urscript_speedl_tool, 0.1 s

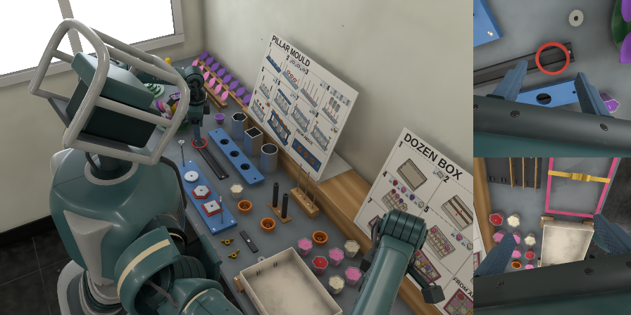R 260 761 442, 0 100 0, -66 0 -75, 110. L -144 920 1187, 0 100 0, 3 0 100, 68. Base. Camera 992, -1 66 75, 100 1 0

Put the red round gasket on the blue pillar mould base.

speedl(in_tool([0.000, 0.000, 0.000, 0.00, 0.00, 0.00]), a=5) # right
rq_move(0) # right
speedl(in_tool([0.000, 0.000, 0.019, 0.00, 0.00, 0.00]), a=5) # left
rq_move(98) # left
set_base([0.000, 0.000, 0.00])
